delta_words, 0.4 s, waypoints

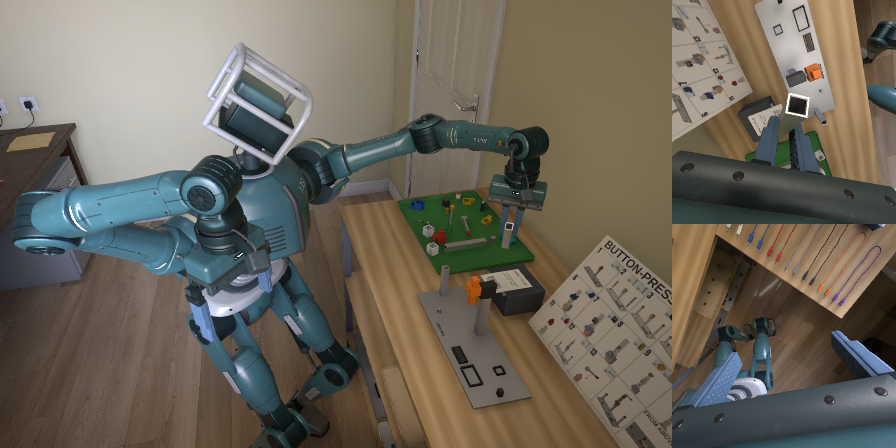R -166 480 501, 0 100 0, -57 0 -82, 110. L 370 599 850, -1 100 -1, -91 -1 41, 15. Base. Camera 916, -2 56 83, 100 4 0

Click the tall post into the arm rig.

R right 0 L left 61 down 4 near 154 tipnear 20 ccw 17 tipleft 5 close 15 B500500500
